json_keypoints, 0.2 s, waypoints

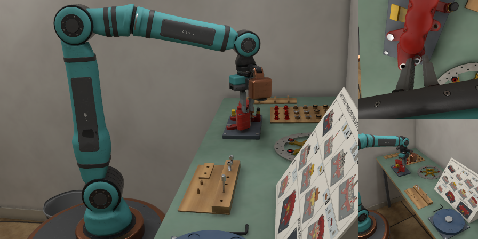R 598 85 100, 0 0 -100, 93 38 0, 16. Camera 551 -1177 505, -15 94 -32, 99 12 -9
{"arm": {"points": [597.6, 85.8, 219.5, 580.9, 78.6, 99.5, 614.3, 92.2, 99.5]}}

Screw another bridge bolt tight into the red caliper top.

{"arm": {"points": [591.0, 91.1, 219.3, 575.0, 84.3, 99.4, 607.2, 97.4, 99.3]}}
